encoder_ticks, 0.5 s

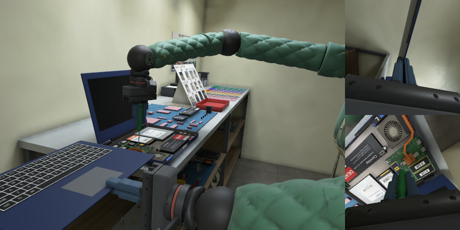R joints 99 2 -103 75 -78 80 94, 808 237 109, 0 0 -100, 39 92 0, 17. L joints 63 97 -95 122 -57 -40 49, 654 613 88, 100 0 0, 0 0 100, 3. Torso joints 602. Base. Camera 392 999 343, 35 -91 -23, -93 -37 6
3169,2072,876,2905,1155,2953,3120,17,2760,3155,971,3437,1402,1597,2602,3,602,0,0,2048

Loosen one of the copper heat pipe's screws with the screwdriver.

3202,2063,829,2906,1200,2917,3831,0,2760,3154,969,3436,1393,1590,2608,0,602,0,0,2048
